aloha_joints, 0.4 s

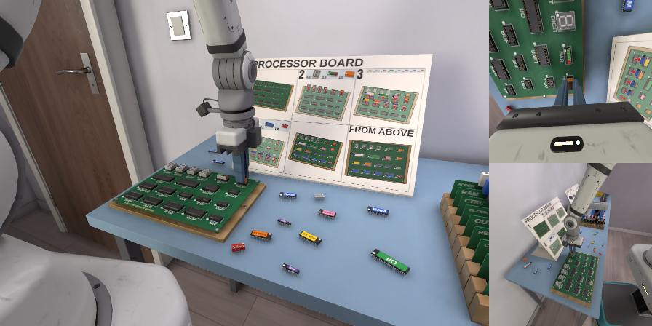R joints 13 34 121 0 25 -88, 493 -98 41, 0 0 -100, 97 -25 0, 9. Torso joints 485. Base. Camera -12 -221 324, 88 20 -44, 19 -98 -6
[0.223, 0.597, 2.116, -0.002, 0.430, -1.535, 0.08, 0.485, 0.000, 0.000, 0.000]

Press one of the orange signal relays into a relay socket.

[0.223, 0.641, 2.105, -0.004, 0.399, -1.532, 0.00, 0.484, 0.000, 0.000, 0.000]
